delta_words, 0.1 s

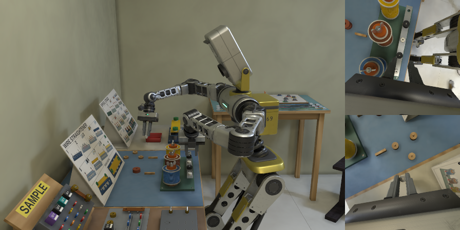R -161 641 1840, -12 91 -40, -96 0 27, 17. L 71 590 1429, 1 90 43, 100 0 -3, 31. Base. Camera 733, -1 28 96, 100 2 0

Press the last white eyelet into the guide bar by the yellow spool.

R right 36 up 19 near 31 ccw 4 close 8 L right 0 tipaway 0 B500500500
